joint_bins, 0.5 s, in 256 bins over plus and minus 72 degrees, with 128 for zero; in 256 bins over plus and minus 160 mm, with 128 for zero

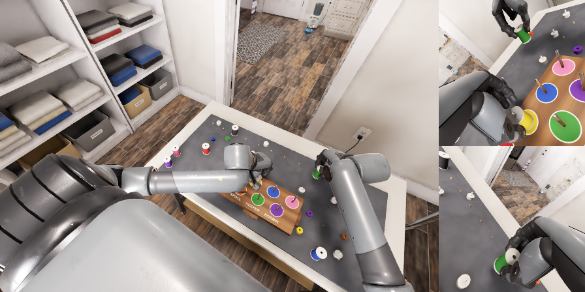R joints 21 18 -32 93 17 -65 16, 606 -78 124, 0 0 -100, 92 40 0, 24, tips 17 26 123, 25 67 125, 6 66 124, -13 42 56. L joints 8 42 -47 117 10 -59 40, 476 107 94, 0 0 -100, -93 37 0, 41, tips 17 -17 124, 26 -76 125, 6 -75 125, -13 -41 60. Torso joints 777. Camera 112 41 724, 50 34 -80, 55 -83 0

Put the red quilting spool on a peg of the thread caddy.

116 126 112 155 118 115 134 25 128 128 128 128 128 128 128 128 128 128 128 128 119 146 148 141 144 128 126 128 128 128 128 128 128 128 128 128 128 128 128 131 127
